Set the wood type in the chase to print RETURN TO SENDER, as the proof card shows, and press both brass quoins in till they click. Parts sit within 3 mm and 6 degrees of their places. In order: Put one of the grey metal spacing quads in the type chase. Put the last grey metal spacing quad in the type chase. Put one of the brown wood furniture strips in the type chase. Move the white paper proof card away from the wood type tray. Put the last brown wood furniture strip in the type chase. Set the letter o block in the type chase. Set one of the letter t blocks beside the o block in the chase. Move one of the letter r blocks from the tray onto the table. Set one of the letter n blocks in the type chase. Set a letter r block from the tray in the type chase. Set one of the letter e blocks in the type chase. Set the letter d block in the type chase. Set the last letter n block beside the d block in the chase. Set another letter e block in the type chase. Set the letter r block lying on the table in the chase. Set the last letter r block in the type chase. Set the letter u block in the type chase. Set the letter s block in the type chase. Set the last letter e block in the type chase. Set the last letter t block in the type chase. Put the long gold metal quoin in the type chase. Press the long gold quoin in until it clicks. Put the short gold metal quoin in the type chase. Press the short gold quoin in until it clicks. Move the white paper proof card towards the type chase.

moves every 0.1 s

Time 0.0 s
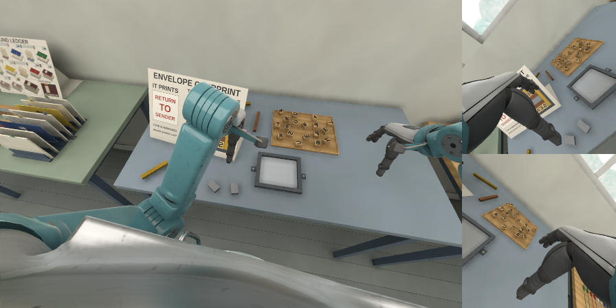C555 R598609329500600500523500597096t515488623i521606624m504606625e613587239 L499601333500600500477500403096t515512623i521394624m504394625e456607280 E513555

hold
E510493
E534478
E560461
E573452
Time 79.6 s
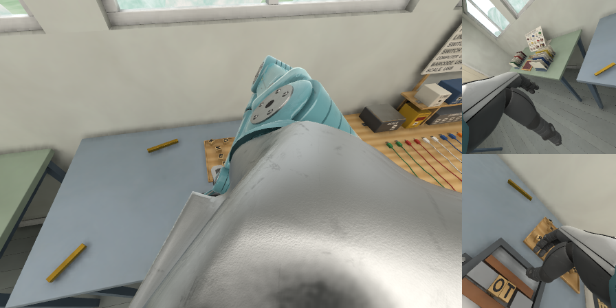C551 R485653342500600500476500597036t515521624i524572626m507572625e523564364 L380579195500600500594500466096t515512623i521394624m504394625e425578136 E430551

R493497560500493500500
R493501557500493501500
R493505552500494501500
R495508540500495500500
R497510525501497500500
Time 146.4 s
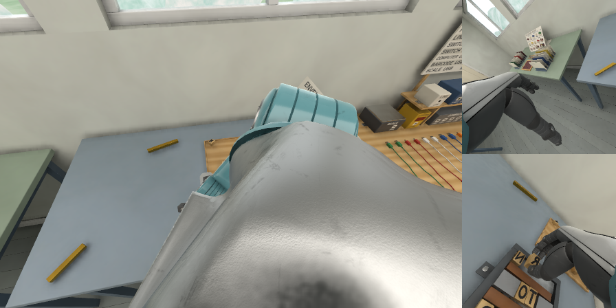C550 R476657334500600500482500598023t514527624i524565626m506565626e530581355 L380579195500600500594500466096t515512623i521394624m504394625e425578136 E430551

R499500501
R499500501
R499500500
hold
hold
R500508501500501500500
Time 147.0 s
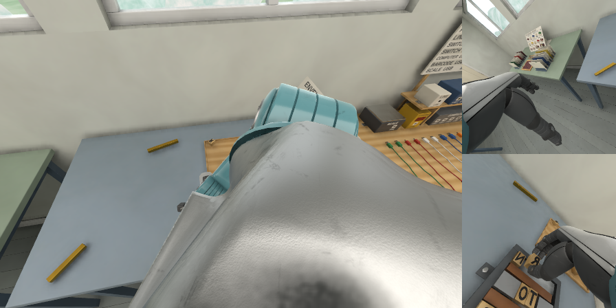C550 R476658334500600500482500598023t514527624i524565626m506565626e530581355 L380579195500600500594500466096t515512623i521394624m504394625e425578136 E430551

R500515501
R501517501501501500500
R500514500
R498509499
R497504499t501510497i499495498m500495498
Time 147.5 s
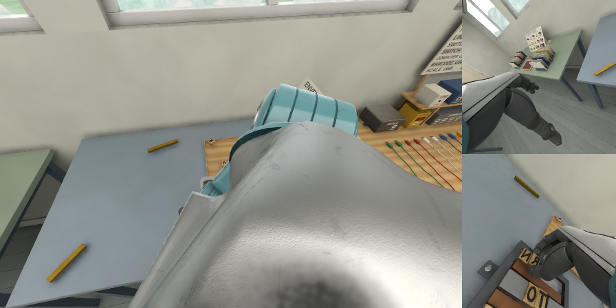C550 R475664334500600500483500599023t514527624i524565626m506565626e529585352 L380579195500600500594500466096t515512623i521394624m504394625e425578136 E430551

R497502500t500503499i500498499m500498499
Rt500499500i500501500m500501500
Rt500499500i500502500m500502500
R499500499t500499500i500502500m500502500
Rt501498500i500503500m500502500
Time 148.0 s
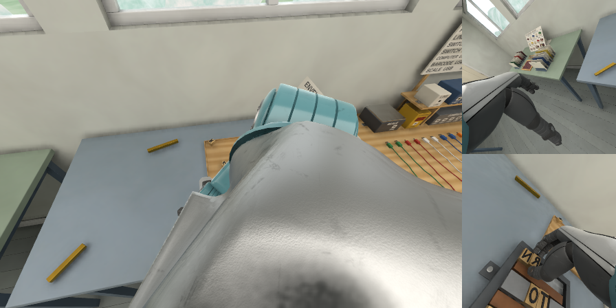C550 R475665334500600500483500599027t514525624i524567625m507568626e529585352 L380579195500600500594500466096t515512623i521394624m504394625e425578136 E430551

Rt501496500i500504500m500504500
Rt501496500m500503500
hold
Rt500499500i500501500m500501500
R501500500t500501500
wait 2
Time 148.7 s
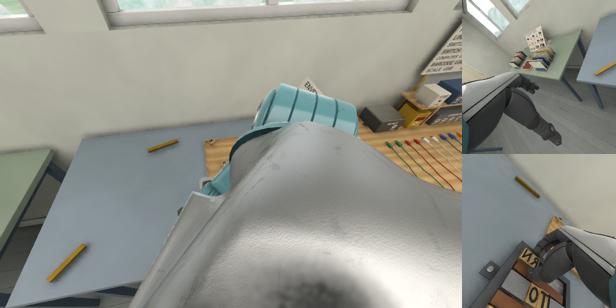C550 R475665334500600500483500599034t515522624i524571625m507571626e529585352 L380579195500600500594500466096t515512623i521394624m504394625e425578136 E430551

hold
R500496500
R500492500
R500487500i500499500
R500483503500501500500t500499500i500501500m500501499
R500481517500505500500
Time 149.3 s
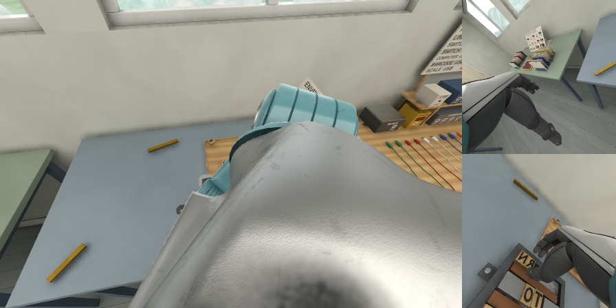C550 R475661334500600500483500599034t515522624i524571625m507571626e529583353 L380579195500600500594500466096t515512623i521394624m504394625e425578136 E430551

R500483534500511500500m500501500
R499486549500515500500
R500490558500518500500e500472515
R500493561500519500500
R500495561500519500500
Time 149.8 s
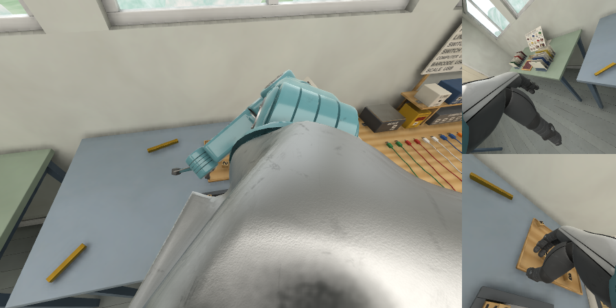C551 R475653360500600500511500599036t515521624i524572625m507572625e530570360 L380579195500600500594500466096t515512623i521394624m504394625e425578136 E430551

R500497561500519500500
R500499562500519500500
R500501562500519500500
R500502560500519500500
R500505556501518500500
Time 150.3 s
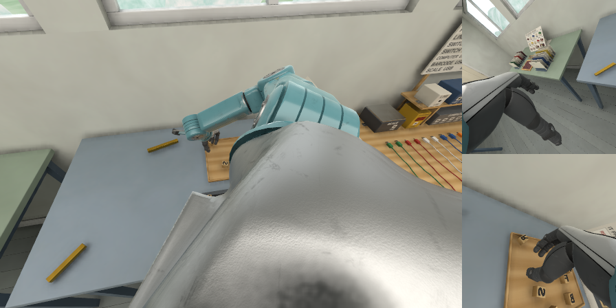C551 R475653392500600499545501590036t515521624i524572625m507572625e527569361 L380579195500600500594500466096t515512623i521394624m504394625e425578136 E430551

R500508550501516500500
R501509535501511500500
R500509520501506500500
R500506509
hold
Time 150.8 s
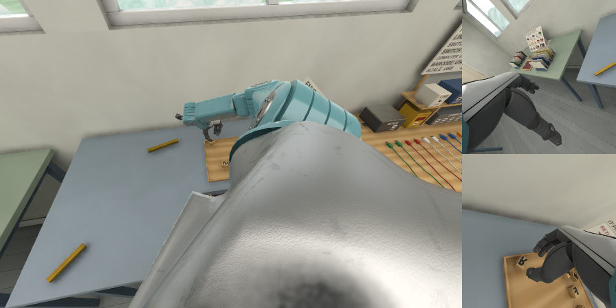C551 R475657408500600499560501580036t515521624i524572625m507572625e518575359 L380579195500600500594500466096t515512623i521394624m504394625e425578136 E430551

hold
hold
R497512502
R494523504
R494524503
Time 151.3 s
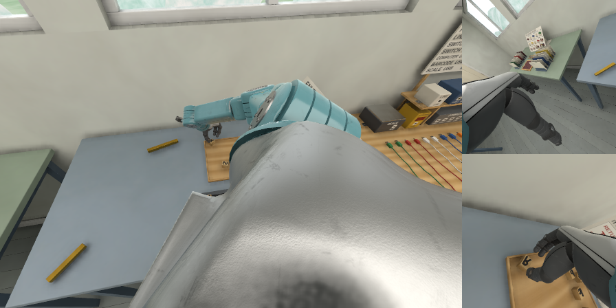C550 R474660409500600500560500580036t515521624i524572625m507572625e515579358 L380579195500600500594500466096t515512623i521394624m504394625e425578136 E430551

R497518502t501503500i500497500m500497500
R499510500t501505500i500495500m500495500
R500503500i500495500m500495500
Rt500504500i500495500m500495500
Rt500503500i500495500m500495500
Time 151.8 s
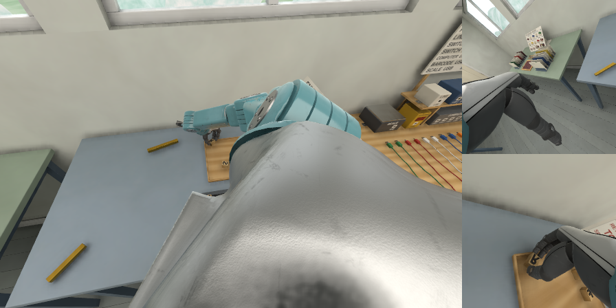C550 R473666410500600500560500580027t515526624i524568625m507568626e512582356 L380579195500600500594500466096t515512623i521394624m504394625e425578136 E430551

Rt500499500i500499500m500494500
Rt500504499i500498499m500498499
Rt501510498i499497499m499497498
Rt501515496i499495498m499496497
hold
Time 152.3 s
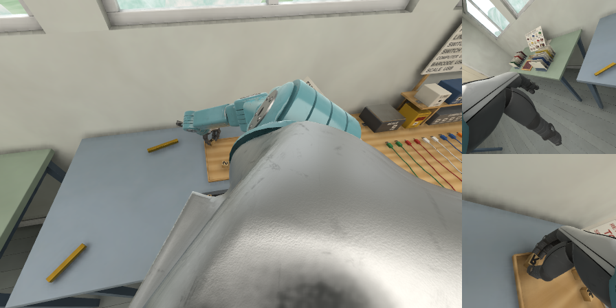C550 R473666410500600500560500580024t515527624i523566625m506565625e512582356 L380579195500600500594500466096t515512623i521394624m504394625e425578136 E430551

R500498500t501513497i499493498m500494498
R500494500
R500488500e505490506
R501482500
R495480491500498500500
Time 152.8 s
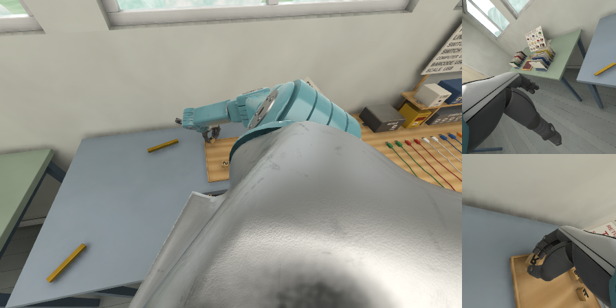C550 R473662410500600500560500580023t515527624i523566625m506565625e514578358 L380579195500600500594500466096t515512623i521394624m504394625e425578136 E430551

R485483475500495500500
R475486460500490500500
R470489450499485500500
R471492445499477500500
R474495442500468500500
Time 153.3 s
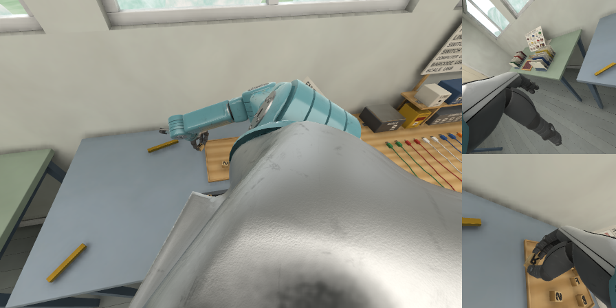C550 R461654389500600500539500592023t515527624i523566625m506565625e518577359 L380579195500600500594500466096t515512623i521394624m504394625e425578136 E430551

R481496444500460500500e511492504
R489497449499456499500
R497498457499454499500
R504499464499454500500
R510500470499454500500
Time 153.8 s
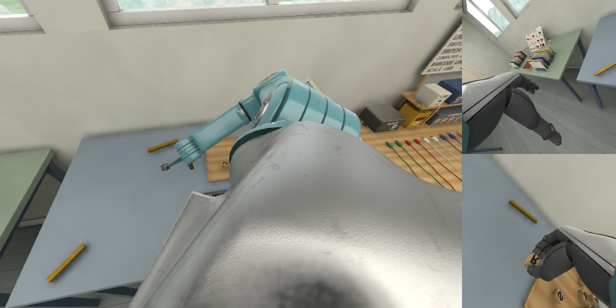C550 R456653364500600501463499593023t515527624i523565625m506565625e527570361 L380579195500600500594500466096t515512623i521394624m504394625e425578136 E430551

R514500474499453500500
R517500478499453500500
R521500480499453500500
R523501483499453500500t500512497
R524501485499453500500
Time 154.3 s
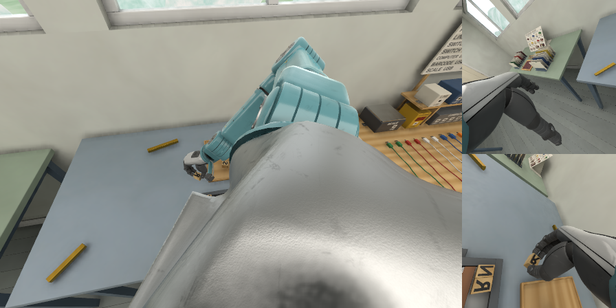C550 R465652352500600501406500533023t515527624i523565625m506565625e536553364 L380579195500600500594500466096t515512623i521394624m504394625e425578136 E430551

R523501489499459500500
R518501493499469500500
R514501496500477500500
R513501496500479500500
R514502495500478499500
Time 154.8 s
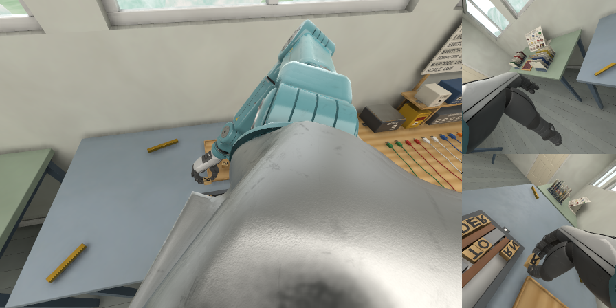C550 R474653347500600500403500478023t515527624i523565625m506565625e538547364 L380579195500600500594500466096t515512623i521394624m504394625e425578136 E430551

R518502493500469500500
R524501492499460500500
R527501491499455500500
R530503491500454499500
R529504492500454500500
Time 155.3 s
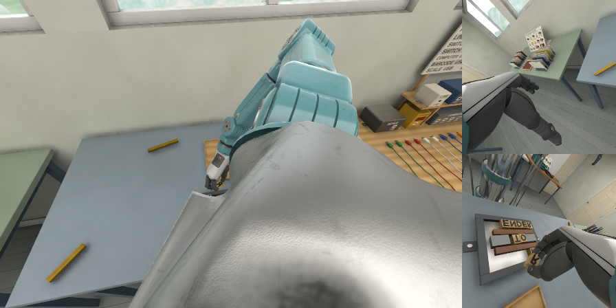C551 R487654342500600500441500420023t515527624i523565625m506565625e538547364 L380579195500600500594500466096t515512623i521394624m504394625e425578136 E430551

R528504492500454500500
R526504493500456499500
R523505494500460499500
R516506496500470500500
R510506497500481500500
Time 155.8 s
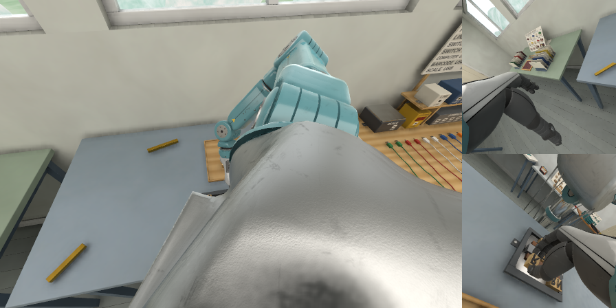C550 R499656339500600499506499400023t515527624i523565625m506565625e536552364 L380579195500600500594500466096t515512623i521394624m504394625e425578136 E430551

R505504499501491499500
R501501499
hold
R499500500500500500500
hold
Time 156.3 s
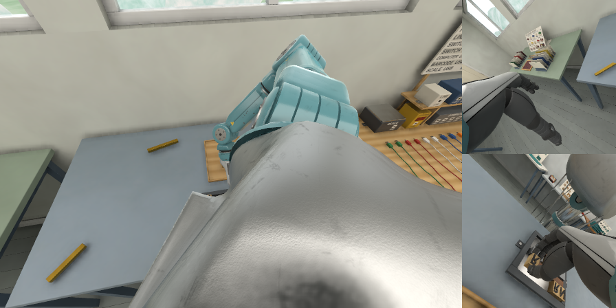C550 R501657339500600500518500402023t515527624i523565625m506565625e536554364 L380579195500600500594500466096t515512623i521394624m504394625e425578136 E430551

R500504500
R500511499
R500516499500501500500
R500516499
R501512500
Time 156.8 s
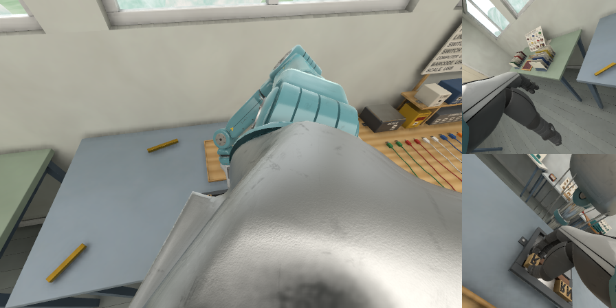C551 R501663338500600500517500401023t515527624i523565625m506565625e535558363 L380579195500600500594500466096t515512623i521394624m504394625e425578136 E430551

R502507500
R502503501t500506499i500497500m500497499
R502501500t500499500i500499500m500499500
Ri500501500m500501500
R501500500t500499500i500502500m500502500
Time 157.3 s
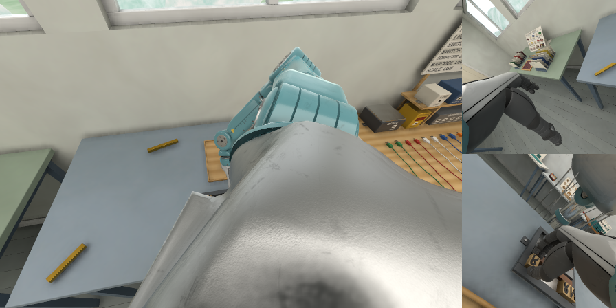C550 R501665338500600500517500401026t515525624i524566625m506566625e535560363 L380579195500600500594500466096t515512623i521394624m504394625e425578136 E430551

Rt500499500i500503500m500503500
Rt500498500i500503500m500503500
Rm500503500
Rt500499500
Rm500501500
R500497500
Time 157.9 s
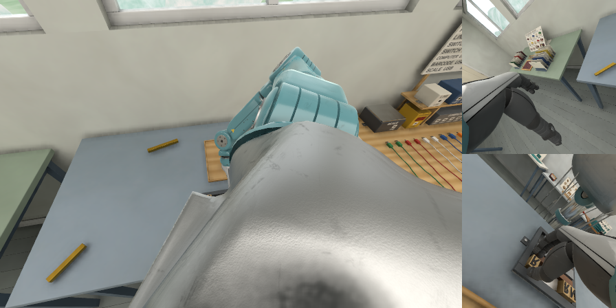C550 R501665338500600500517500401031t515523624i524569625m506570625e535560363 L380579195500600500594500466096t515512623i521394624m504394625e425578136 E430551

R500492500
R500486500m500501500
R500482501500497500500t500498500i500502500m500503500
R500483508500484500500
R500486515500469500500i500502500
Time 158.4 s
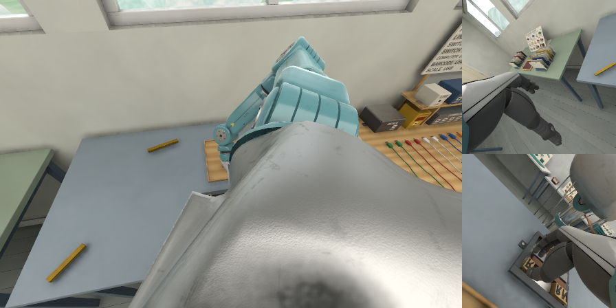C550 R502658339500600500521500402034t514522624i524570625m506571625e535555364 L380579195500600500594500466096t515512623i521394624m504394625e425578136 E430551

R500490520500458500500t501499500
R500493522500452500500
R500496523500450500500
R500497523500450499500
R501499524501450499500
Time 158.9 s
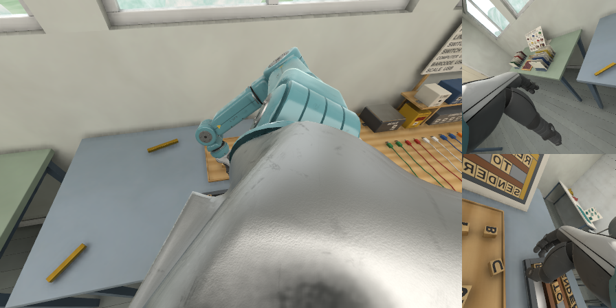C550 R502654351499600499589500455036t515521624i524572625m506573625e531560364 L380579195500600500594500466096t515512623i521394624m504394625e425578136 E430551

R501501524501450500500
R501503522500451500500
R500505520500455500500
R500507515501466500500
R501507509501478500500
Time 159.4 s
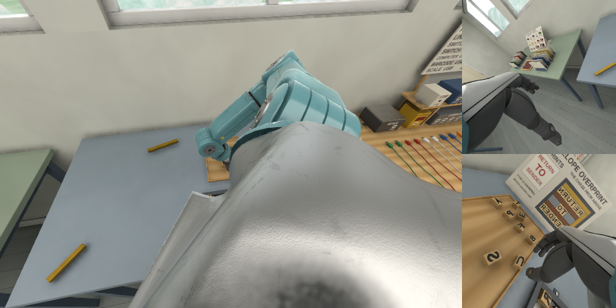C550 R502655361500600499596501529036t515521624i524572625m506573625e530561363 L380579195500600500594500466096t515512623i521394624m504394625e425578136 E430551

R501505504500489500500
hold
hold
hold
R498512504
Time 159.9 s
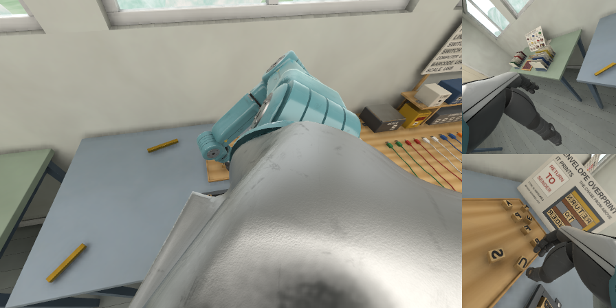C550 R502657363500600500591500542036t515521624i524572625m506573625e531562363 L380579195500600500594500466096t515512623i521394624m504394625e425578136 E430551

R497522507
R498523506
R499518503t500503500i500497500m500498500
R500510501t500505500i500495500m500495500
hold
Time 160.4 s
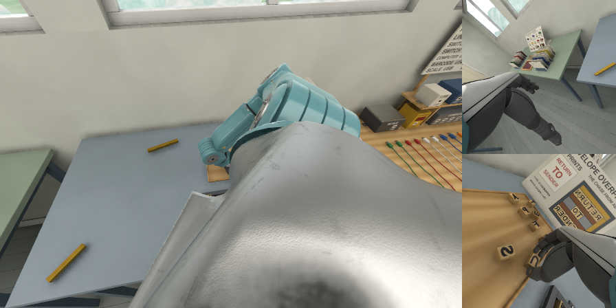C550 R501666365500600500591500542031t515523624i524569625m506571625e528568362 L380579195500600500594500466096t515512623i521394624m504394625e425578136 E430551

R499500500t500504500i500495500m500495500
Rt500504500i500495500m500495500
Rt500499500i500499500m500495500
Rt500503499i500499499m500499499
Rt500509498i500497499m500498499
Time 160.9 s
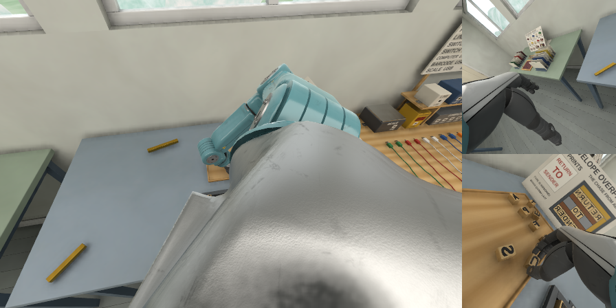C550 R501666365500600500591500542026t515525625i524566625m506565625e528568362 L380579195500600500594500466096t515512623i521394624m504394625e425578136 E430551

Rt501514496i499494498m500497498
Rt501513497m500495498
R500498500i499493498m500494498
R500494500
R500488500
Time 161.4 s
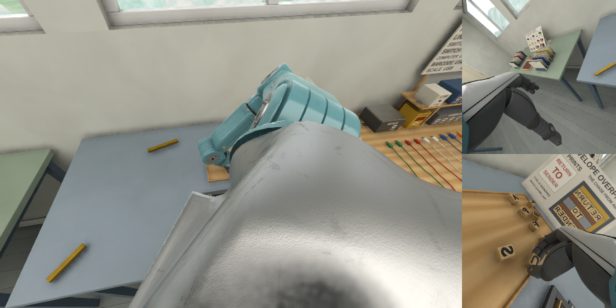C550 R501665365500600500591500542023t515527624i524565625m507566625e528567362 L380579195500600500594500466096t515512623i521394624m504394625e425578136 E430551

R500482500t501512497m499494498
R497479496500508500500
R491479487500523500500
R486483479500537500500
R483488473499545499500
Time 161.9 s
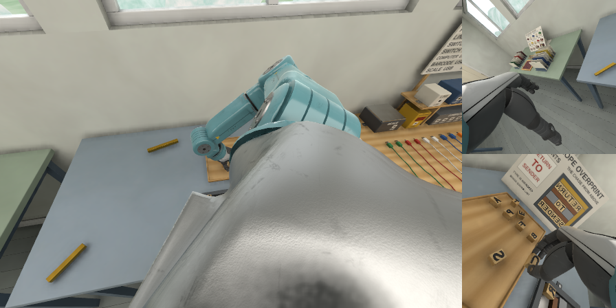C550 R498655360499600500599501514023t515527624i524565625m506566625e528564363 L380579195500600500594500466096t515512623i521394624m504394625e425578136 E430551

R481492472499549499500
R481495471500550500500
R481498471500551500500
R481501470499551500500e501499500
R481503472499550500500
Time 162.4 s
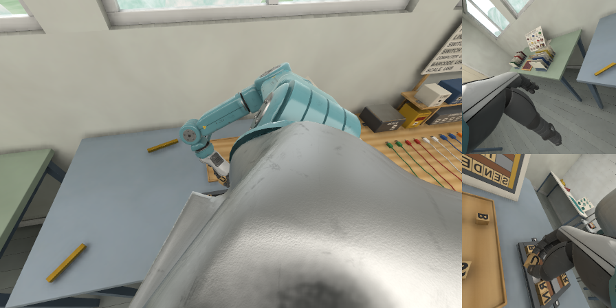C550 R488653345500600500572500431023t515527624i524565625m506566625e526567362 L380579195500600500594500466096t515512623i521394624m504394625e425578136 E430551

R482506473500547500500
R486509478500540500500
R491511484499528500500
R495509492499516501500
R497505497
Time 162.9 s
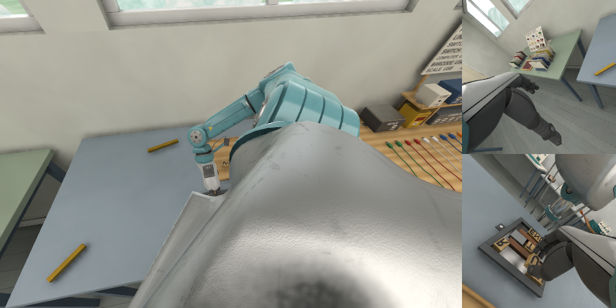C550 R482657335501600500521500402023t515527624i524565625m506566625e529567362 L380579195500600500594500466096t515512623i521394624m504394625e425578136 E430551

hold
hold
hold
R501508499
R501515499
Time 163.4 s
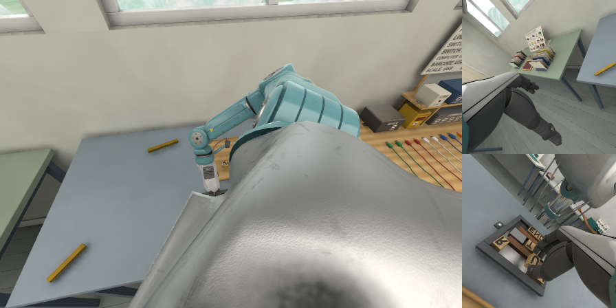C550 R481659335500600500518500402023t515527624i524565625m506566625e529568362 L380579195500600500594500466096t515512623i521394624m504394625e425578136 E430551

R501517499
R500514500
R499509500
R497505500t501509498i499495499m500496498
Rt500503500i500498500m500499500
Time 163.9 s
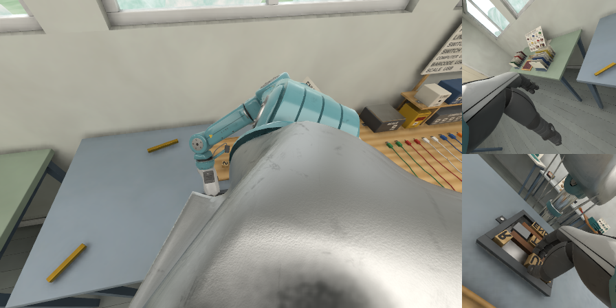C550 R481665335500600500518500402023t515527624i524565625m506566625e527572360 L380579195500600500594500466096t515512623i521394624m504394625e425578136 E430551

Rt500499500i500501500m500501500
R499500500t500499500m500501500
Rt500499500i500502500m500502500
Rt500498500i500503500m500503500
hold
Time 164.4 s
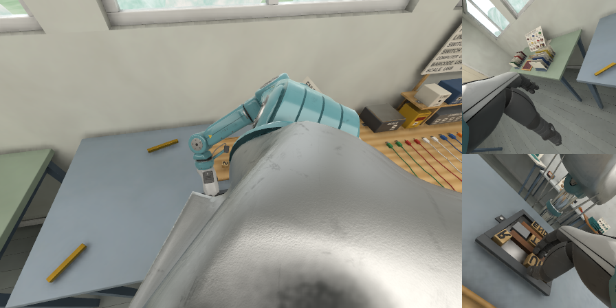C550 R480665335500600500518500402029t515524624i524568625m506569625e527573360 L380579195500600500594500466096t515512623i521394624m504394625e425578136 E430551

hold
hold
R500497500
R500492500
R500486500i500501500m500501500
R499482502500502500500t500498500i500503500m500502500
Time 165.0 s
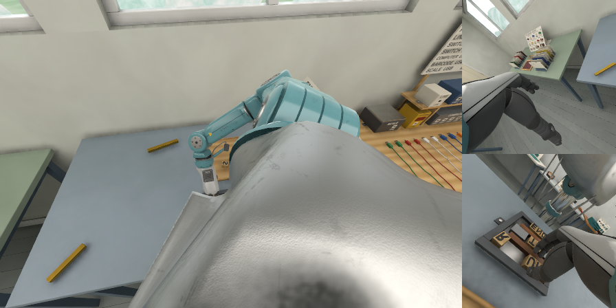C550 R480662335500600500518500402031t515523624i524570625m506570625e528571361 L380579195500600500594500466096t515512623i521394624m504394625e425578136 E430551

R492481513500512500500m500502500
R484482526500525500500
R480487536500535500500
R480491541500541500500
R485494541500543500500
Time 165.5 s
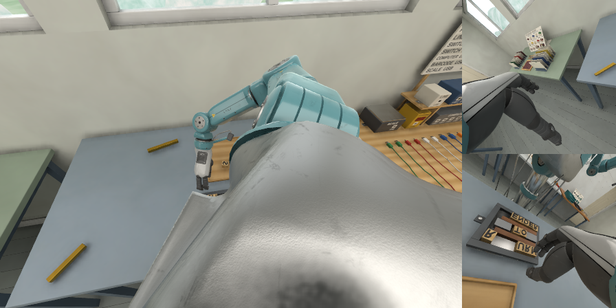C551 R473653348500600500471500404035t515522624i524572625m506572625e531563363 L380579195500600500594500466096t515512623i521394624m504394625e425578136 E430551

R493495540500543500500
R503497538500543501500
R511499535501542501500
R516501528501537500500
R519502522500531500500
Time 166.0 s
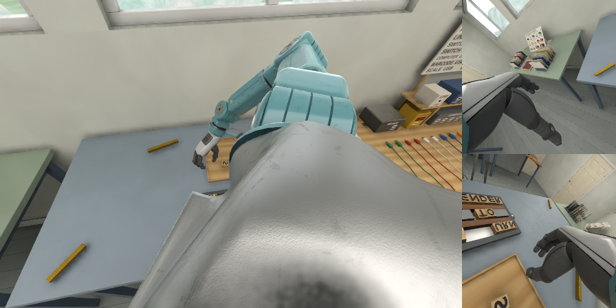C551 R474652367500600500413500450035t515522624i524572625m506572625e537551364 L380579195500600500594500466096t515512623i521394624m504394625e425578136 E430551

R521503519500528500500
R522503518500526500500
R522504516500524500500
R521505514500522500500
R519507512501519500500
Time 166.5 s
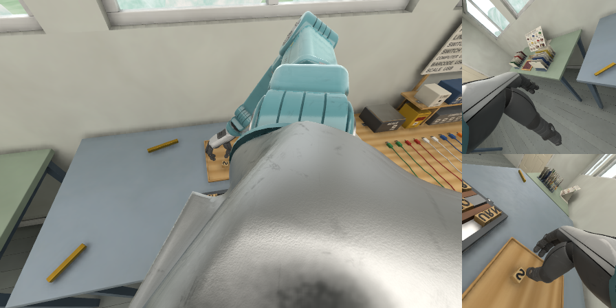C550 R486654376500600499400500494035t515522624i524572625m506572625e538543364 L380579195500600500594500466096t515512623i521394624m504394625e425578136 E430551

R515509510501515500500
R509508507500509500500
R503504503500504500500
hold
hold
